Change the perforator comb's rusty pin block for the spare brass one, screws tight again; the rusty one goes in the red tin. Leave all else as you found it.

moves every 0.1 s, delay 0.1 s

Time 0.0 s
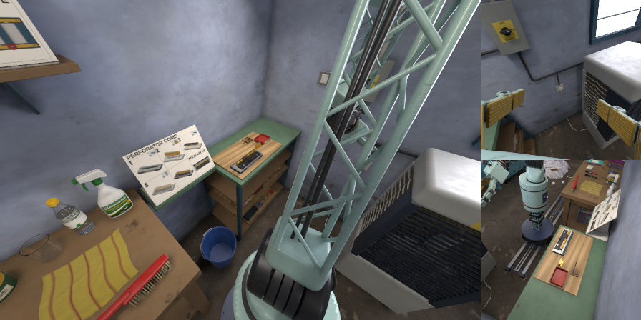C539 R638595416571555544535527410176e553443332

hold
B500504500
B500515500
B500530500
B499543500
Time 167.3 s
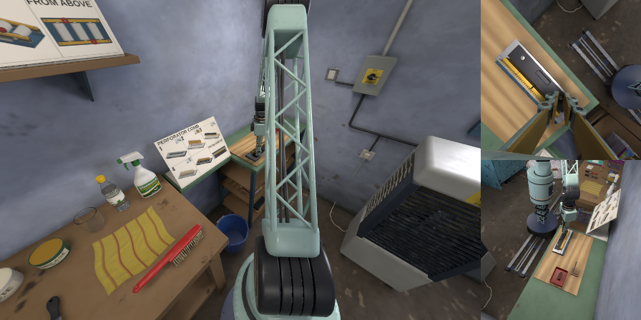C539 R531664477500600500498500400014e529487403

hold
hold
R500500500500504500500
R500500500500519500500
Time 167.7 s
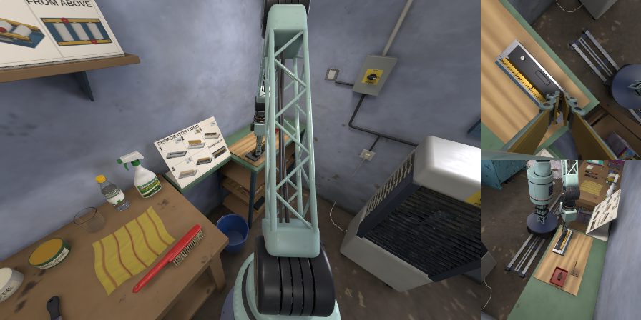C539 R531664477500600500497500400008e529487403

R500500500500533500500
R500500500500539500500
R500500500500540500500
R500500500500540500500
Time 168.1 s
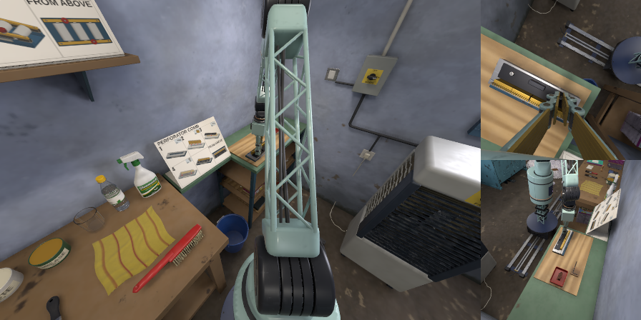C539 R531664477500600500456500410008e529487403

R500500500500540500500
R500500500500540500500
R500500500500541500500
R500500500500540500500
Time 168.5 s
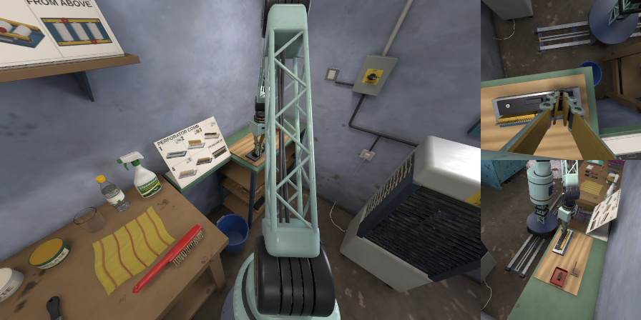C539 R531664477500600500412500452008e529487403

R500500500500540500500
R500500500500540500500
R500500500500540500500
R500500500500540500500
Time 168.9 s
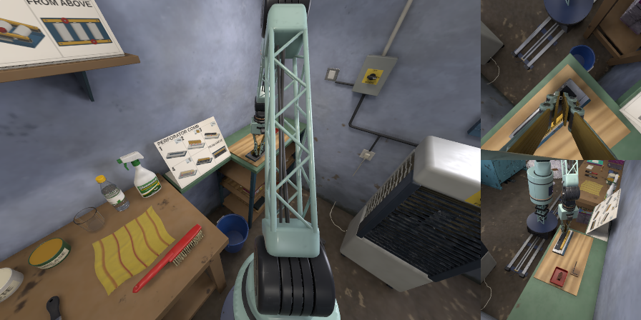C539 R531664477500600500401500512008e529487403

R500500500500540500500
R500500500500540500500
R500500500500540500500
R500500500500540500500
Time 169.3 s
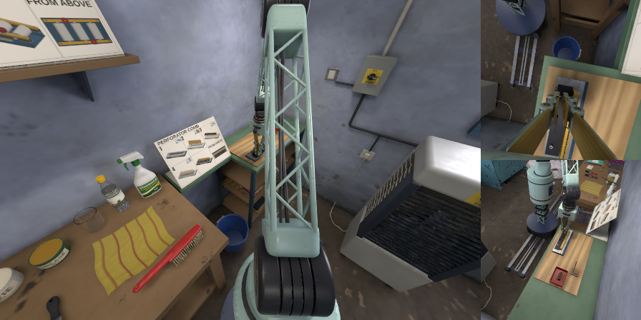C539 R531664477501600500426501567008e528487403

R500500500500528501500
R500500500500511501500
R500500500500502500500
hold
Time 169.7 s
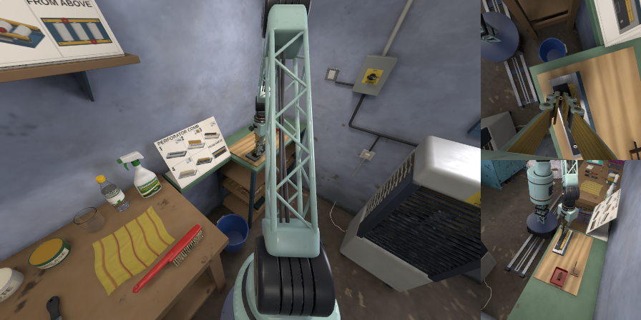C539 R531664477499600500459500591008e529487403

hold
R500500500500511501500
R500500500500521501500
R500500500500516499500
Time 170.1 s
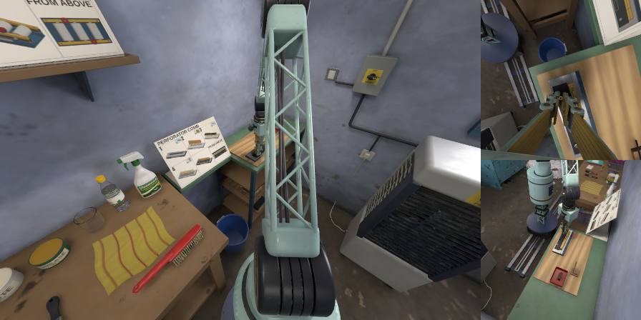C539 R531664477500600500465500594008e529487403

R500500500500506499500
hold
hold
R500500500500512500500
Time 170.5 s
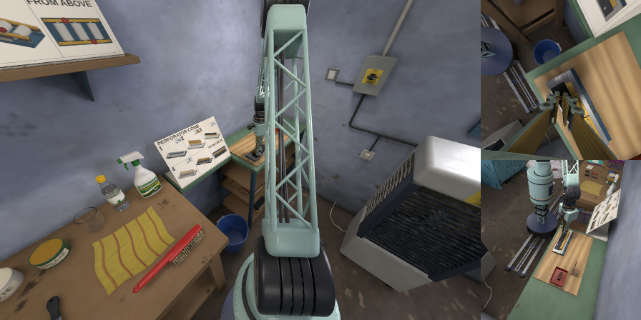C539 R531664477500600500478500598008e529487403

R500500500500521498500
R500500500500515499500
hold
R500500500500502502500
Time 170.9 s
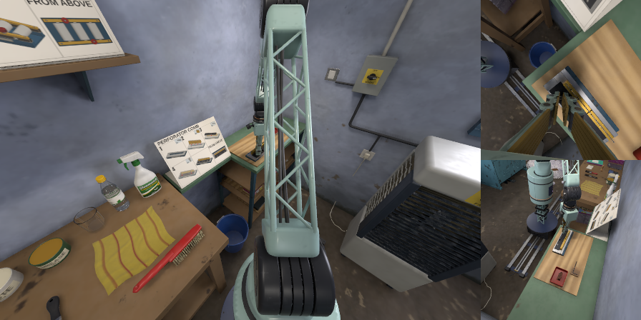C539 R531664477502600500498500600008e528487403

hold
hold
R500500500500512499500
R500500500501521501500
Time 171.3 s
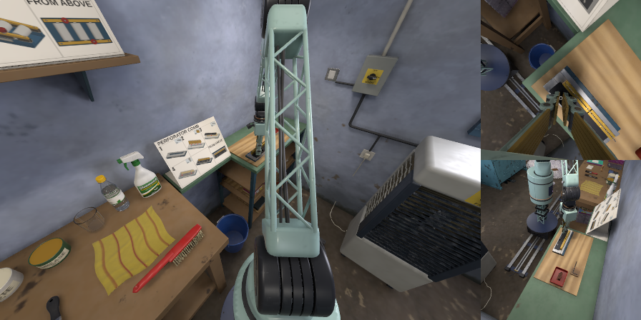C539 R531664477501600499499501600008e529487403

R500500500501516501500
hold
hold
hold
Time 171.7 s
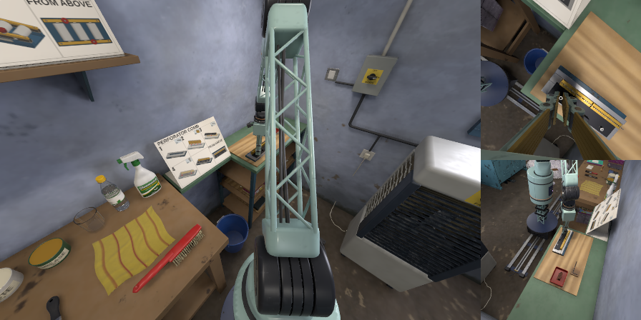C539 R531664477500600500520500598008e529486403

R500500500500500500510
R500500500500500500506
hold
hold
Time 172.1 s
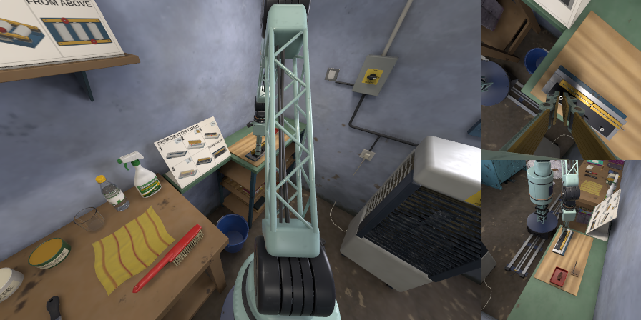C539 R531664477500600500520500598009e529487403

hold
hold
R500498500500492500500
R500494500500476500500
R501491499500465500500
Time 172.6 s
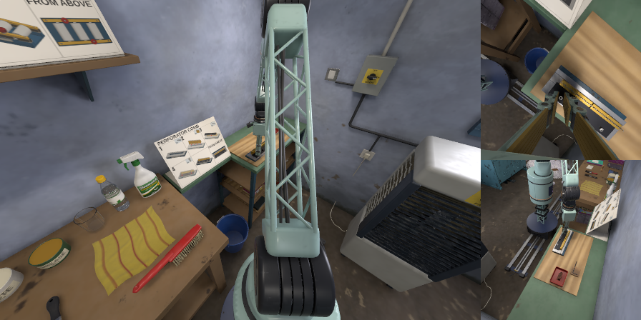C539 R531663477500600500515500599015e529487403

R501491499500462500500
R501492500500462500500
R501492502500462500500
R503493504499463500500
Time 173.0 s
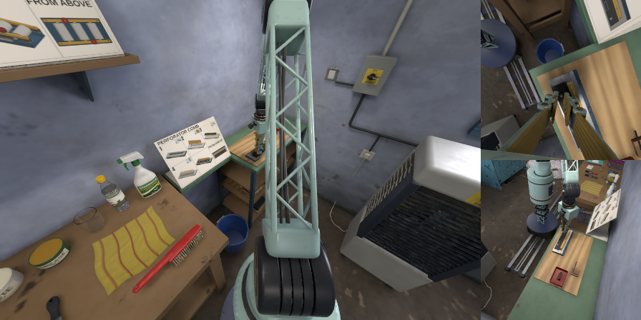C539 R531660476500600500461500592015e529484401

R506495507499463500500
R509498510500464500500
R511499511500464500500
R511500513500464500500
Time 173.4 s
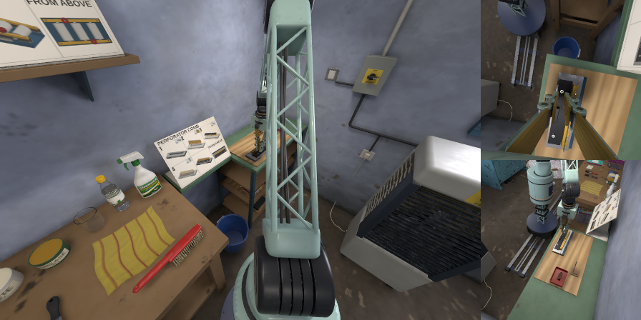C539 R534657479500600500417500556015e530485401

R511500514500464500500
R512501513500464500500
R512500514501463500500
R512500514501463500500
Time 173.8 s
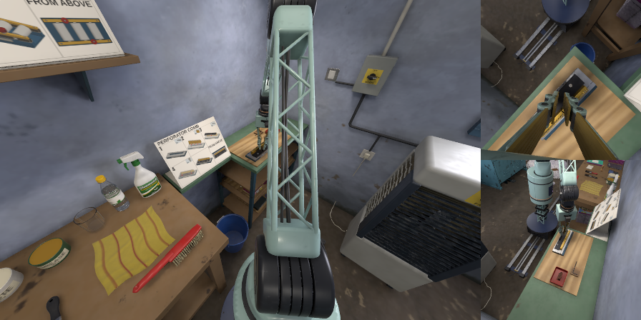C539 R539657485500600499400500504015e533488404

R511500513501464500500
R512501513501464500500
R512501513501464499500
R512500514501464499500
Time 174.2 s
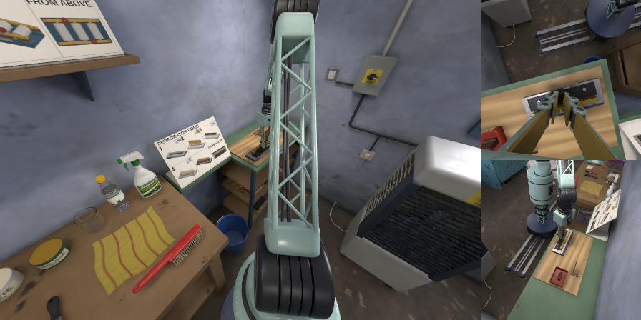C539 R544657491499600499413499450015e537491406

R511500514501464500500
R512500514501463500500
R512500513500463500500
R511500513501464500500
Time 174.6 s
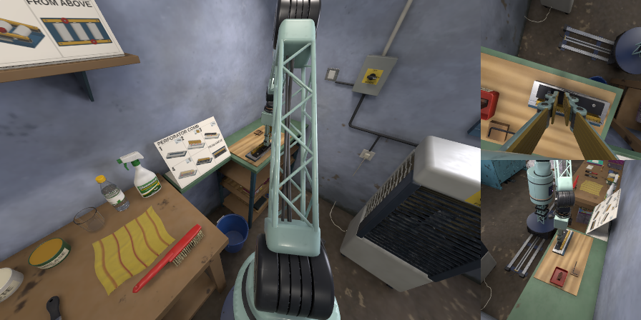C539 R549657497500600499453499412015e539495409

R510501511501464500500
R508502508501463500500
R505505507501463499500
R503506504501463499500
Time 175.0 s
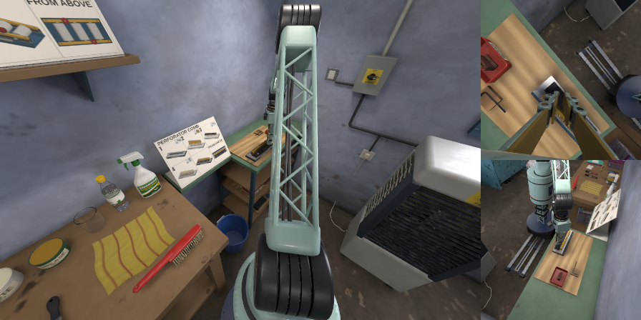C539 R553658502499600499508499400015e542498411

R500507502501462500500
R500507501501462500500
R500507501500462500500
R499507500500462500500
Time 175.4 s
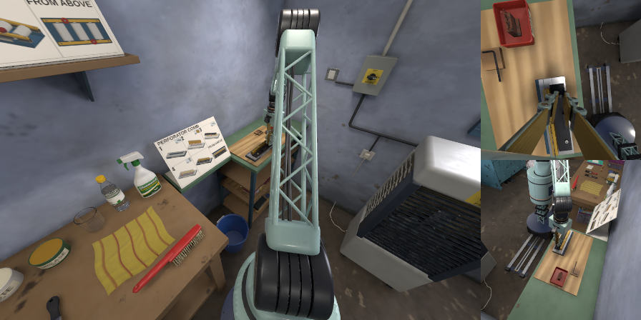C539 R554661503500600500561500421015e542500413

R499507500500462500500
R500506500500471500500
R500503500500487500500
hold
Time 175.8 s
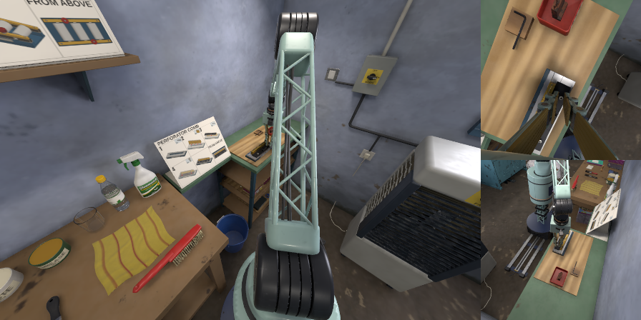C539 R554663503500600499593500463015e542502414

hold
hold
R500500500500500500486
R500500500
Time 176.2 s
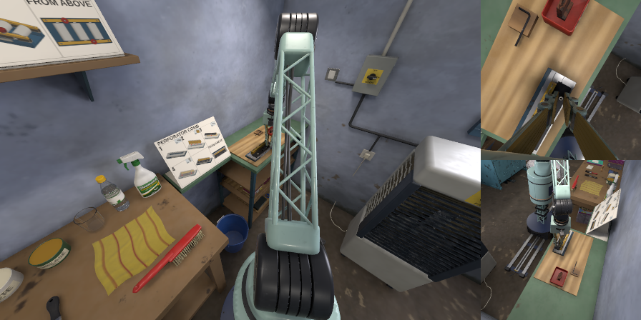C539 R554664503500600499594500465015e542502414

hold
hold
hold
hold
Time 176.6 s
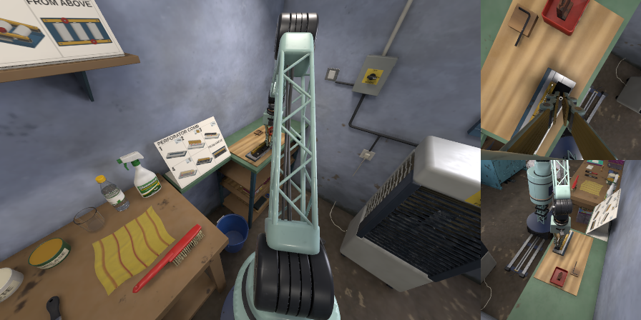C539 R554664503500600499594500465008e542502414

R500500500500509500500
R500500500500526500500
R500500500501537500500
R500500500501540500500
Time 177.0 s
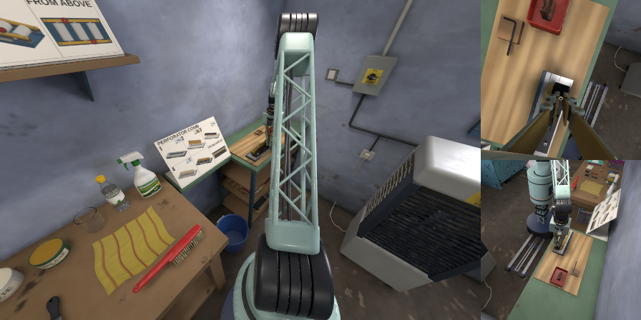C539 R554664503500600500582500443008e542502414

R500500500500540500500
R500500500499540500500
R500501500500540500500
R500501500501540500500
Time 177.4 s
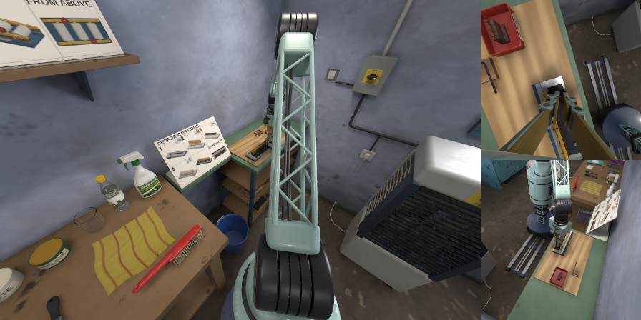C539 R554664503500600499533499406008e542502414

R500501500500540500500
R500501500499541500500
R500501500500540500500
R500501500501540500500
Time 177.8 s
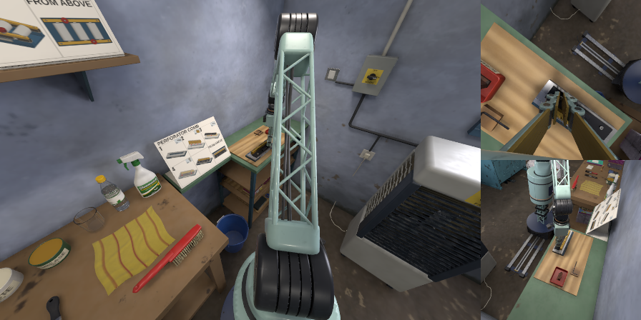C539 R554664503500600499472500404008e542502414

R500501500500540500500
R500501500499540500500
R500501500500540501500
R500501500501540500500
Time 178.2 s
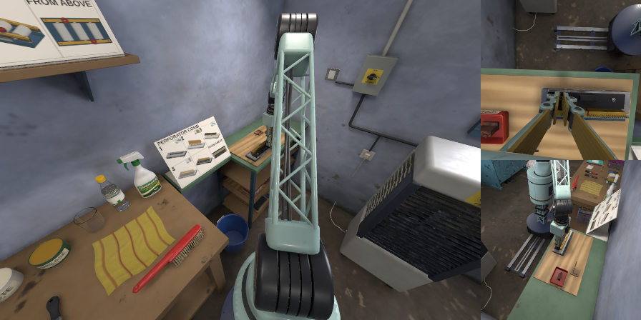C539 R554664503501600499422500438008e542502414

R500501500500540500500
R500501500499540500500
R500501500500540500500
R500501499500540500500
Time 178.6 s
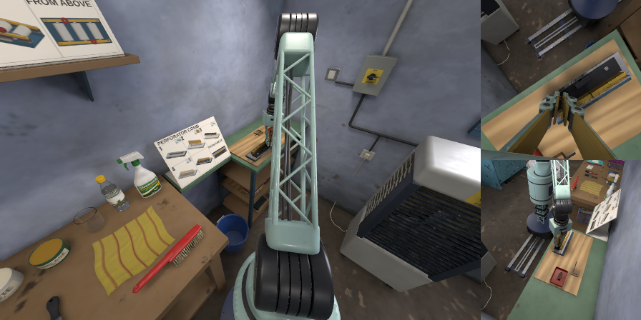C539 R554664503500600500400500494008e542502414

R500501500500540500500
R500501500500540501500
R500501500500540500500
R500501500500540500500
